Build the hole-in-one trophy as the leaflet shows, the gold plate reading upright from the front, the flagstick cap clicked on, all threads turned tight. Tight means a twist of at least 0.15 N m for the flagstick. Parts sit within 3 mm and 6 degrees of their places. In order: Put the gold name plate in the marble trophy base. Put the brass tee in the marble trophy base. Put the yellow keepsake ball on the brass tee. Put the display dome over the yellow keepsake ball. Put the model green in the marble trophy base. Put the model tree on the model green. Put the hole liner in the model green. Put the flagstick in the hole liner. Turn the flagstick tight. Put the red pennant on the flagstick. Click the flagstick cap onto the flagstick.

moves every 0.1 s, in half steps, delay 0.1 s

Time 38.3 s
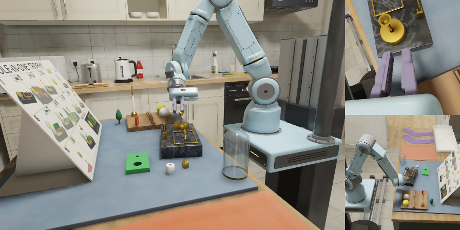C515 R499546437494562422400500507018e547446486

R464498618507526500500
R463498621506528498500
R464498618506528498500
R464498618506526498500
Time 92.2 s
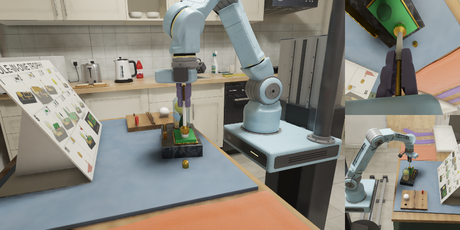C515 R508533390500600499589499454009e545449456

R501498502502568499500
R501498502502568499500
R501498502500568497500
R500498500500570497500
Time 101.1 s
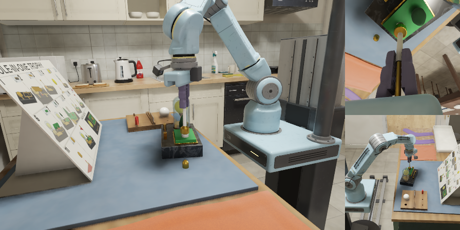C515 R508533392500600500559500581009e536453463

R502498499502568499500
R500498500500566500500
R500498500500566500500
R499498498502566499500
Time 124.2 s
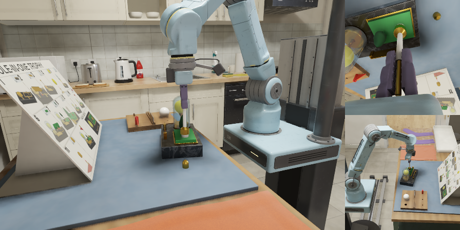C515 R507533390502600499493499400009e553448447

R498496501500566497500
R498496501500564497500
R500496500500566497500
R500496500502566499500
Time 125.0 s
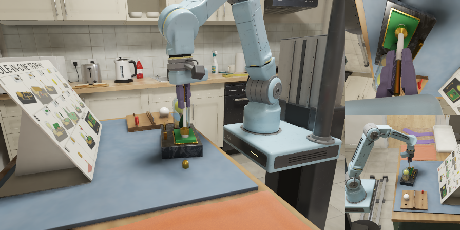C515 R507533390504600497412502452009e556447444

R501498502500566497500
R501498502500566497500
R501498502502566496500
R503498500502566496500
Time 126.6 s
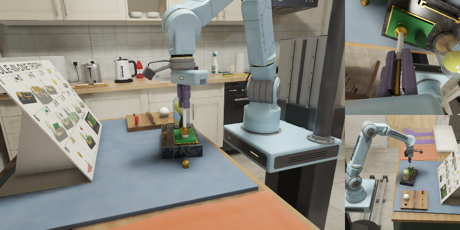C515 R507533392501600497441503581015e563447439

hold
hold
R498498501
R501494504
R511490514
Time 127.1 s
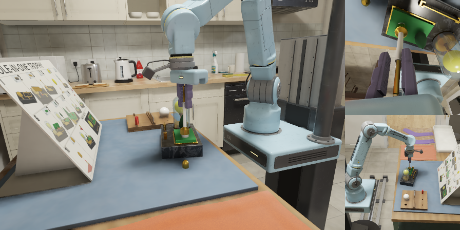C515 R507533392502600497441504580019e563447439

R524480525
R527452525
R520426520
R510412510
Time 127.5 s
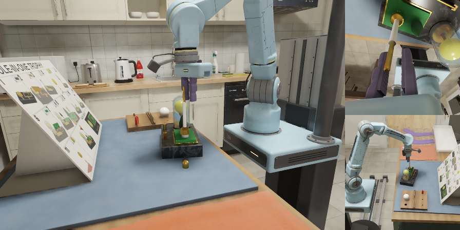C515 R511523397501600497440503580019e569442447

R504412502
R500434500
R500458500
R500480500
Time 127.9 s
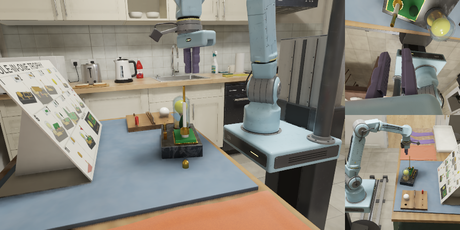C515 R512509398501600497440504580019e572441450

hold
R500500500
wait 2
B500504500
B500512500
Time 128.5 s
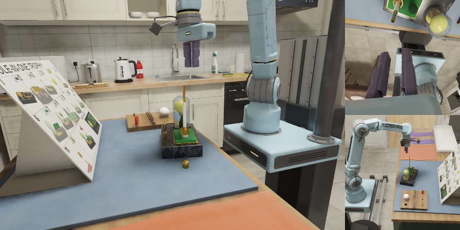C515 R512507397501600497440504580019e572441450

B500522500
B500531500
B500538500
B500546500
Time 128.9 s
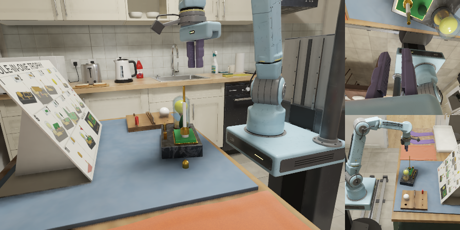C515 R515507385501600497440504580019e576441438

B500551500
B500557500
B500562500
B500565500
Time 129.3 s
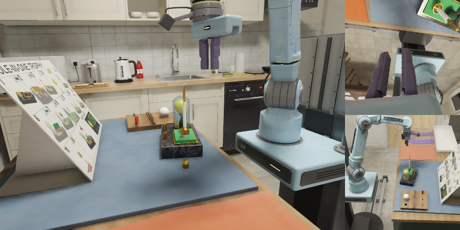C515 R522507365501600497440504580019e583441415

B500566500
B500567500
B500566501
B500565501
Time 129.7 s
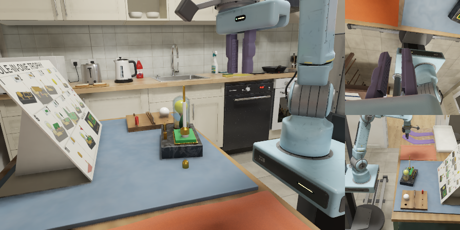C515 R530507337501600497440503580019e592441387

B500563500
B500559500
B501553500
B501548500
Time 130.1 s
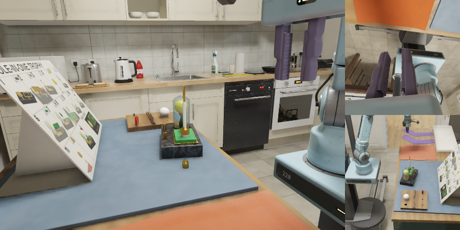C515 R538507311501600497440503580019e599441362

B500541500
B499533500
B500526500
B501517500
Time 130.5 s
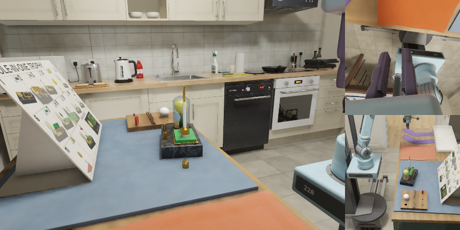C515 R544507294501600497440503580019e604441347

B500508500
hold
hold
hold
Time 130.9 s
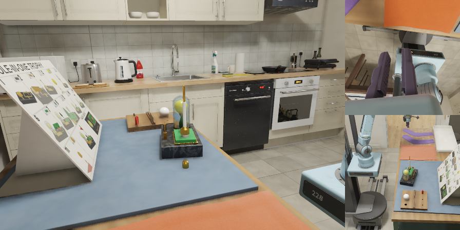C515 R544507292501600497440503580019e604441345

hold
hold
R495506514498488501516
R492510526496472505500
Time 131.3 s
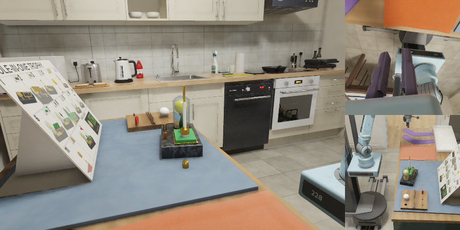C515 R543508294501600496435504576022e604440346

R488514537495456506500
R487516542492442506500
R485518546490436507500
R487516545488436507500
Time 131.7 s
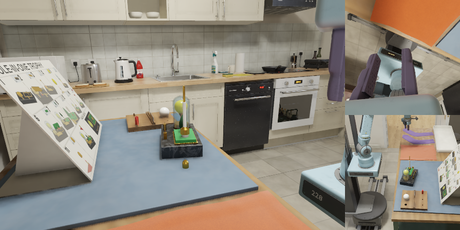C515 R540512303498599489409503542035e606439352

R488516544488434504500
R487516545488432504500
R488518544487432502500
R490518543487432500500
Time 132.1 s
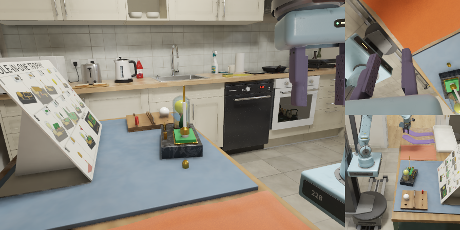C515 R538515313504598480400502492035e605438357

R488518544488432497500
R490516543488432497500
R491516544489434496500
R491516544491434494500
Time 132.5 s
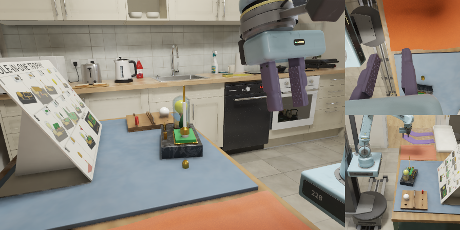C515 R535519323518595476417502444035e599439358

R491518547490432493500
R491518547490432490500
R491516547492432489500
R491516547494432489500
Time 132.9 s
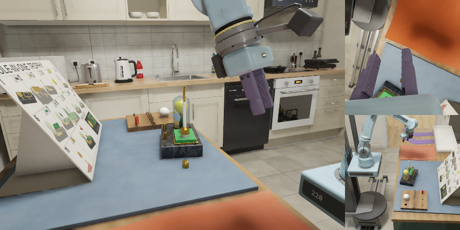C515 R533522332534592482449501414035e589443358

R492516549496432488500
R492516549496434488500
R490516550498434487500
R489516551500432487500
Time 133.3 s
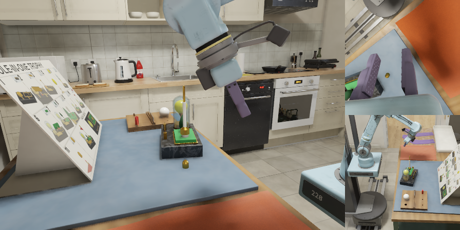C515 R531526344548588503504501400035e580447358

R486516551500432487500
R487516552503432488500
R487516552506434488500
R487516552506432488500
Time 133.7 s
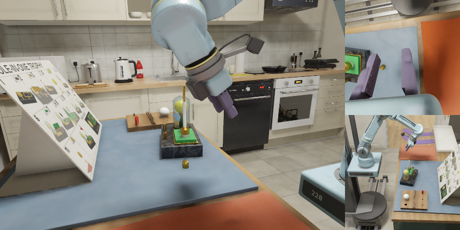C515 R528529354548584526547501412035e574450358

R484516552507432490500
R483514550508432491500
R481516552511432492500
R481516552512432493500
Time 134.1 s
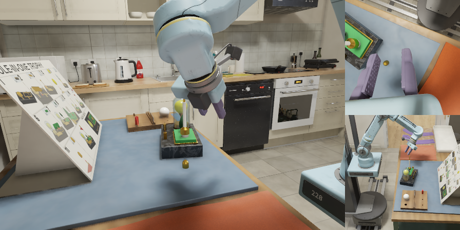C515 R524533367531577556587500451035e573450357

R480516550512432496500
R479516549510432497500
R477518550512432499500
R477520550513434500500
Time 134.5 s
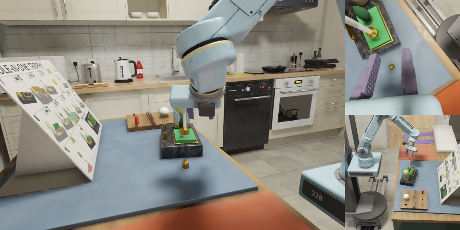C515 R519536376504571570600500494035e577448358

R478522547512436503500
R480524543511440504500
R484528535507454502500
R488526524504472502500
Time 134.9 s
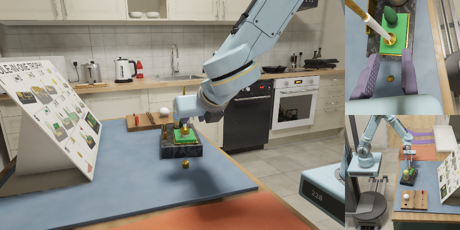C515 R515541386473565571594500535035e580446361

R494516512501486502500
R500506503
hold
hold
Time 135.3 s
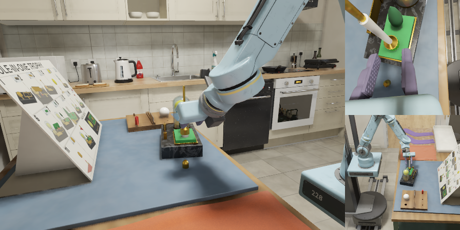C515 R514544387469565570591500541035e579447361

R493510510
R483522520
R479528526
R484526525
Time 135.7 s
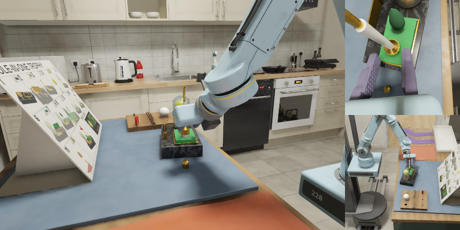C515 R511547391469565570591500541035e575449362

R489520518
R490514513
R495506506
R497502502
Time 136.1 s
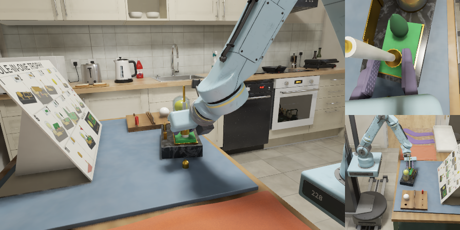C515 R509551394469565570591500541035e571451362

hold
R500500500500500500465
hold
hold
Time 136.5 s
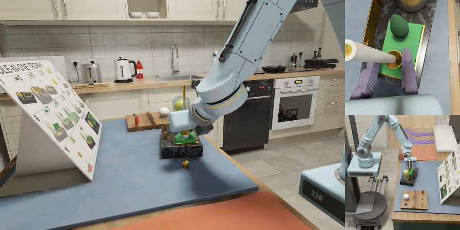C515 R509551394469565569591500541024e571451363

hold
hold
hold
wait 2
R502500499500510500500
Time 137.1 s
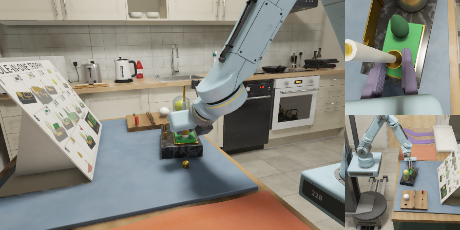C515 R509551394469565570592500540023e571451363

R502500499500520500500
R503498498500522500500
R502498499500522500500
R502498499500524500500
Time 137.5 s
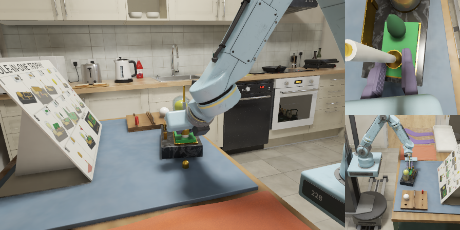C515 R509551393481565574597500524023e568453361

R502498499500524500500
R502498499501524502500
R502498499501524502500
R502498499501524502500
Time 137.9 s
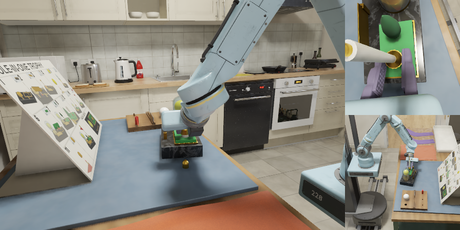C515 R509551393494565576600500507023e565455360

R500498497501524502500
R502498499501518502500
R500498500501512502500
R500500500500496500500
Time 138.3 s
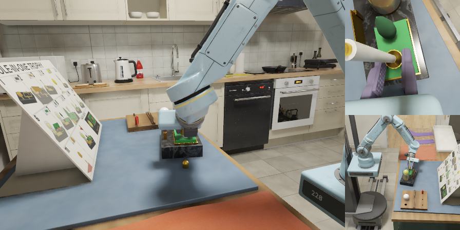C515 R510551392502565576600500497023e562457360

hold
hold
hold
hold
R502500499500500500510
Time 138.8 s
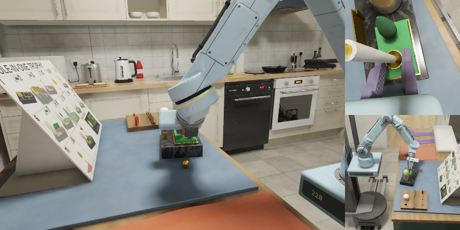C515 R510551393499565576600500501023e563457360

R503500500500500500506
hold
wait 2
R500498497
R502494493
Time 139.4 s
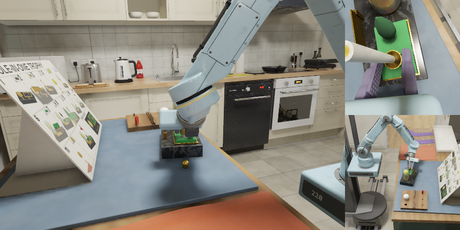C515 R510551393499565576600500501029e563456360

R503480480
R503462470
R501430474
R498398487500500500496
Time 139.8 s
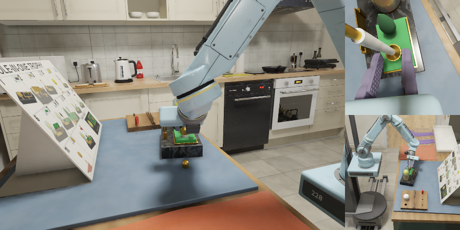C515 R510542387499565576600500501029e569453358

R496382501
R492382509499498498500
R483382520496496498500
R474390535494494499500
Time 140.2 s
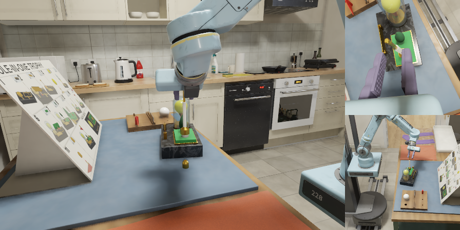C515 R508516389498566575600500502025e581446361

R457418555490488500500
R441448575487484500500
R431482590486482498500
R425504597483480498500
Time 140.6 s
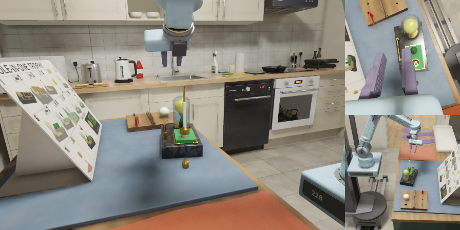C515 R497503404491573568599500513025e580446368

R425514600482478496500
R424516598483478498500
R423522596483478498500
R429532592482478496500
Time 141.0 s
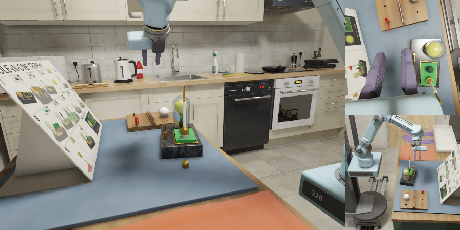C515 R482506422485580558596499526025e567453380

R437558583485480496500
R450586566489486496500
R466606541493490498500
R481618525494494499500
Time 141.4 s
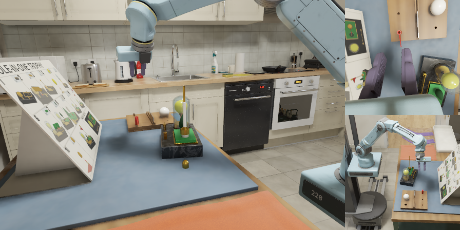C515 R470520438481586547592499538025e556465392

R492620513
R496614505e477532520
R497584502e484524515
R499554506e486518508
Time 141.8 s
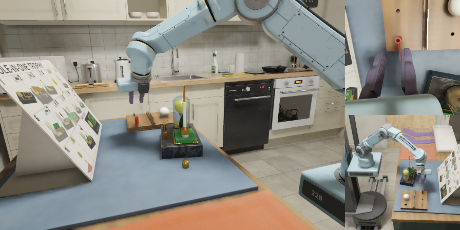C515 R468544441481587545592500540025e551472396

R498528504
hold
R500500500500498500500
hold
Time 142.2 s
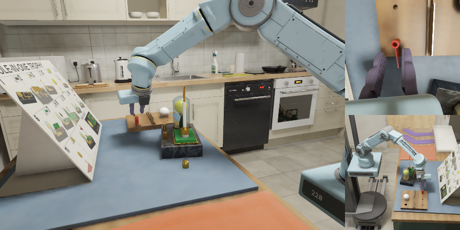C515 R467549441480587545592500540025e549473397

hold
R496514505
R491530512501500502500
R489536518
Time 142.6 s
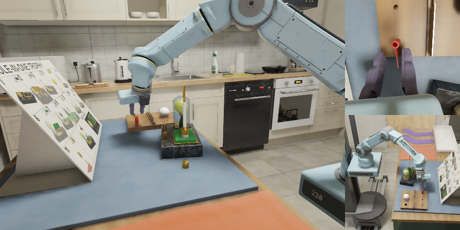C515 R467552443480587546591500541025e548475398

R489532516
R491526512
R490518507
R495508504
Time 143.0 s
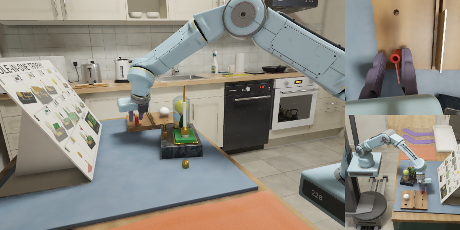C515 R465557445480587546591500541025e545480399

hold
hold
R499498498500500500483
hold
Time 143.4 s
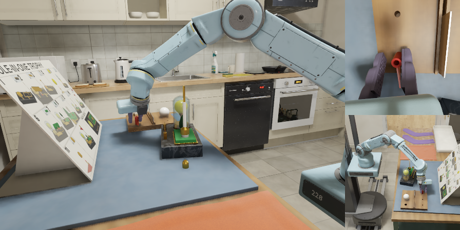C515 R464558446480587546591500541025e545480399

R500500500
hold
hold
hold
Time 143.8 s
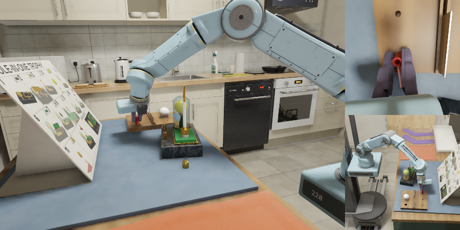C515 R464558445480587546591500541012e545480399

R502480499500504500490
R505458496500510500500
R515452486500528500500
R525460476500550500500
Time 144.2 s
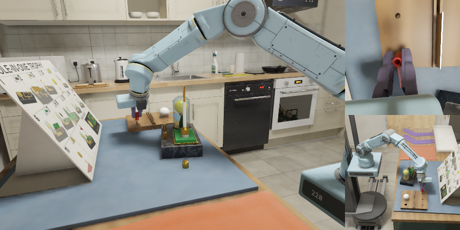C515 R466550444486587548596500526012e546478397

R530464470500562500500
R533466467500568500500
R533470467500568500500
R532472466502568499500
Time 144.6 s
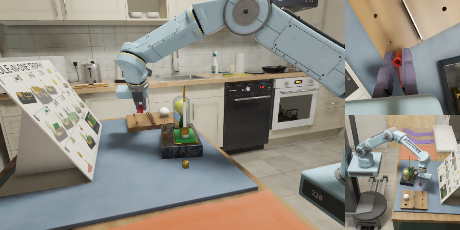C515 R473544438507587549599501483012e543478388

R533472465500568497500
R532472463499570498500
R532472463500570500500
R532474463500568500500
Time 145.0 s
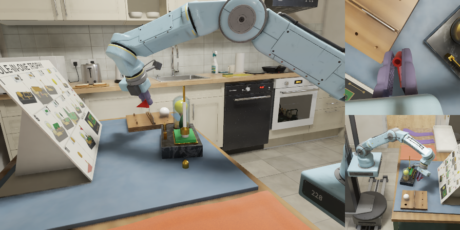C515 R480537430530587539578501437012e540481384

R531476461499568498500
R531474461499570498500
R531474461499570498500
R531474461499570498500
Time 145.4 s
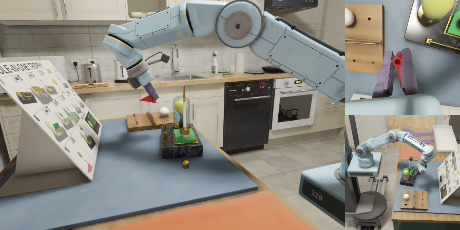C515 R486532422546587518537500407012e539483384

R530474460499568498500
R528474461500568500500
R527472459500570500500
R528472461499570498500
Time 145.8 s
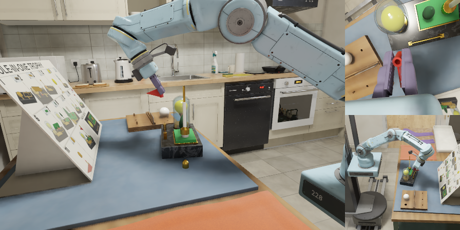C515 R493525412548587490481499402012e542479384

R527472459499568498500
R525474461500568500500
R524474462500568500500
R522472463500568500500
